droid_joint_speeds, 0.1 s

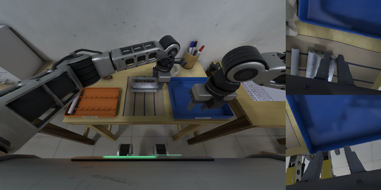R joints 77 67 -84 141 82 -90 74, 283 -217 95, 0 0 -100, -1 -100 0, 45. L joints 72 -4 -80 71 -111 94 -17, 431 -90 49, -1 0 -100, -100 1 1, 16. Torso joints 330. Base. Head 0 56. Camera 111 0 441, 56 0 -83, 0 -100 0

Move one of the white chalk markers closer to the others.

[0.00, 0.00, 0.00, 0.00, 0.00, 0.00, 0.00, 0.59, 0.00, -0.01, 0.00, -0.06, 0.00, -0.02, -0.04, 0.91, 0.000, 0.000, 0.000, 0.00, 0.00, 0.00]
